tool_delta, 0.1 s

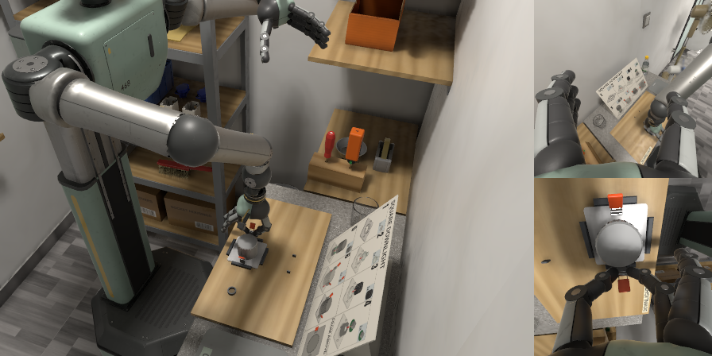R -26 1014 850, -6 100 3, -95 -7 29, 9, tips 0 -15 144, 23 78 145, 0 12 146, -23 88 141. L 73 484 960, 40 41 -82, -92 16 -37, 126, tips 0 76 145, 23 -74 147, 0 -74 147, -23 -74 147. Camera 1085, 1 69 73, 100 -2 0

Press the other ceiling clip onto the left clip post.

R501499512500500500491t500522488i500500500m500465479r500501500 L500500500500500500500
